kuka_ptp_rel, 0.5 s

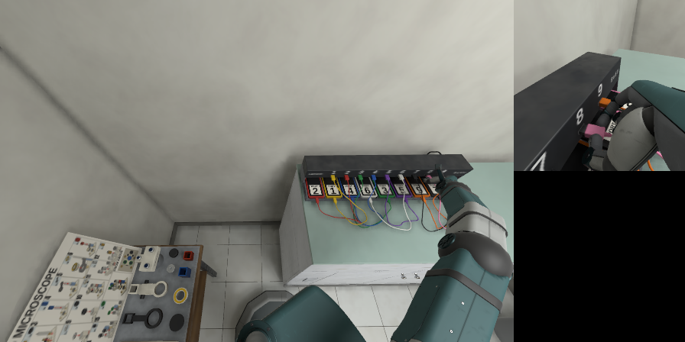R joints -15 76 45 7 53, 862 251 70, 26 57 -78, 91 -42 0, 4, tips 18 33 106, 19 60 108, 7 45 62. Torso joints 863. Base. Head 60 55. Camera -24 235 784, 29 50 -82, 87 -50 0

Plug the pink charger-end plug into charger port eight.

PTP_REL {A1 0.02, A2 0.12, A3 -0.20, A4 0.10, A5 0.00}
GRIP(0.0)
SET_thumb({thumb_x 1.2, thumb_y 9.1, thumb_z -6.2})
SET_index({index_x 1.5, index_y -8.0, index_z -6.0})
